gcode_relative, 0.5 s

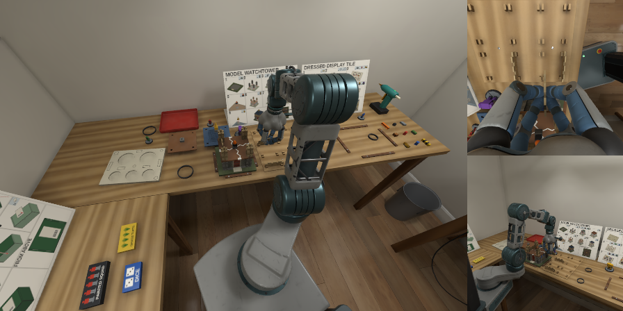R 450 -277 130, -1 1 -100, -46 89 1, 7, tips 0 -13 156, 12 0 156, 0 13 157, -13 0 157. Base. Camera 8 127 706, 57 -30 -76, -46 -89 0

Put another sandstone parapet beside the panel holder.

G91 G1 X-1.5 Y-27.2 Z-72.2 A0.0 B0.0 C0.0 S0.0
